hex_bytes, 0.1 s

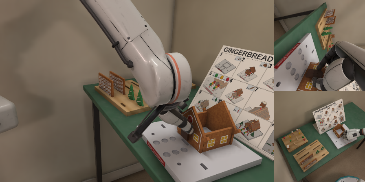R 145 315 530, 63 72 27, -40 0 92, 13, tips 21 43 176, 22 91 178, 10 64 89, -14 60 80, -31 59 72. Base. Camera 1181, 1 37 93, 100 -3 0

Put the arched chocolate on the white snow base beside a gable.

812800813800800800FFF800800800800800800800800800800800800800800800800800800
